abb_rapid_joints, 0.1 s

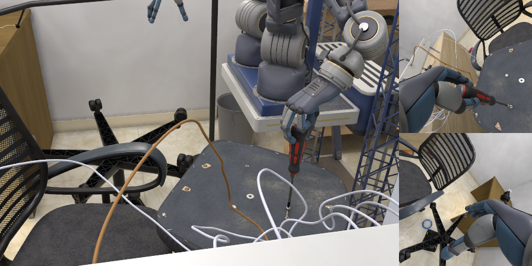R joints -19 -14 10 132 -29 32 50, 521 7 951, 0 0 -100, 100 0 0, 81, tips 13 -10 103, 18 89 104, 3 90 105, -11 90 102. L joints 53 24 -42 109 -114 -63 64, 338 581 875, 4 2 -100, -97 -25 -5, 21, tips 13 -20 104, 20 -53 105, 5 -55 105, -8 -36 47. Torso joints 360. Camera 650 1224 1289, -16 -84 -51, -98 18 1
T_ROB_R: MoveAbsJ [-18.9,-13.9,10.2,131.9,-28.8,32.0,50.1], vmax, fine, tool0;
T_ROB_R: g_MoveTo 80.6;
T_ROB_R: Set_thumb [12.5,-10.3,103.3];
T_ROB_R: Set_index [17.8,89.0,104.3];
T_ROB_R: Set_middle [3.3,89.6,105.3];
T_ROB_R: Set_ring [-10.6,89.9,102.2];
T_ROB_L: MoveAbsJ [53.4,24.3,-42.2,108.9,-114.4,-63.1,64.4], vmax, fine, tool0;
T_ROB_L: g_MoveTo 21.4;
T_ROB_L: Set_thumb [12.6,-19.9,104.3];
T_ROB_L: Set_index [19.6,-53.2,105.0];
T_ROB_L: Set_middle [5.2,-54.7,105.2];
T_ROB_L: Set_ring [-8.3,-36.4,47.4];
Set_torso [359.6];

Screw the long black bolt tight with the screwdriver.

T_ROB_R: MoveAbsJ [-18.9,-13.8,10.3,131.8,-28.8,32.1,50.1], vmax, fine, tool0;
T_ROB_L: MoveAbsJ [60.1,31.9,-37.1,95.9,-124.1,-82.8,48.3], vmax, fine, tool0;
T_ROB_L: g_MoveTo 6.6;
T_ROB_L: Set_thumb [13.6,-41.6,98.1];
T_ROB_L: Set_index [18.3,-45.8,102.8];
T_ROB_L: Set_middle [4.8,-40.5,98.2];
T_ROB_L: Set_ring [-8.3,-36.5,47.3];
